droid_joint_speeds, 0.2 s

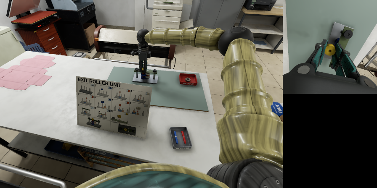R joints 102 47 66 79 102 77 -29, 868 -382 146, -1 1 -100, 84 -53 -1, 27. Torso joints 812. Base. Head -24 46. Camera 124 -34 722, 64 -28 -72, -41 -91 0

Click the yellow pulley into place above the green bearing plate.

[-0.09, -0.17, 0.02, -0.48, 0.09, 0.02, -0.31, 1.00, 0.000, 0.000, 0.000, 0.00, 0.00, 0.00]
